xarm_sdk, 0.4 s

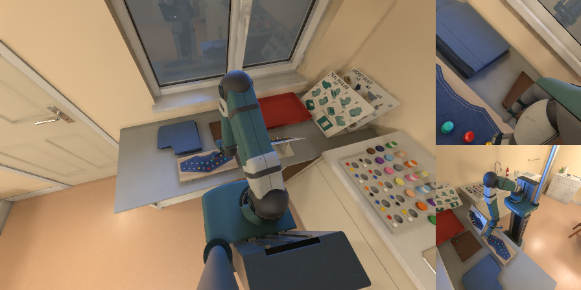R 448 67 81, -1 1 -100, 99 12 -1, 10, tips 15 29 124, 15 64 125, 7 44 74. Base. Camera 6 160 933, 50 -9 -86, -19 -98 0
arm.set_servo_cartesian([448.3, 67.4, 80.8, -179.7, -0.5, 96.9])
arm.set_gripper_position(87)
arm.move_thumb(15.0, 29.1, 124.2)
arm.move_index(15.4, 64.3, 125.4)
arm.move_middle(6.6, 43.5, 73.9)
base.move(0.0, 0.0, 0.0)

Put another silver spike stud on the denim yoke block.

arm.set_servo_cartesian([519.1, -6.9, 81.2, -180.1, -0.2, 87.1])
arm.set_gripper_position(90)
arm.move_thumb(15.1, 29.3, 124.3)
arm.move_index(14.6, 63.8, 125.2)
arm.move_middle(6.6, 43.6, 73.8)
